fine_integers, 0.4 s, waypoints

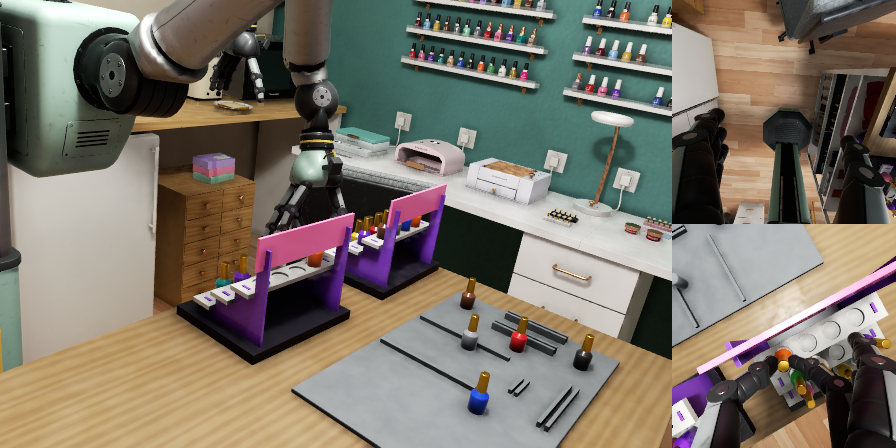R 276 -459 1018, -17 -30 -94, -89 45 2, 9, tips 0 -15 144, 23 78 145, 0 12 146, -23 86 142. L 585 79 1158, 0 0 -100, 0 -100 0, 126, tips 0 76 145, 23 -74 147, 0 -74 147, -23 -74 147. Base. Camera -496 -1032 1397, 77 54 -34, 61 -78 14
27615,-45858,101786,14899,-24010,2437,865,0,-1460,14448,2303,7800,14529,0,1175,14647,-2303,8587,14192,58515,7894,115782,-31396,-1,34,12610,0,7574,14486,2303,-7404,14655,0,-7404,14655,-2303,-7404,14655,0,0,0

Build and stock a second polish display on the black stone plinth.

27615,-45858,101586,14969,-24114,2595,0,0,-314,13930,2303,7772,14541,0,-651,13827,-2303,8660,14150,58468,7890,115833,-31400,-6,38,12610,0,7574,14486,2303,-7404,14655,0,-7404,14655,-2303,-7404,14655,-30,5,-3
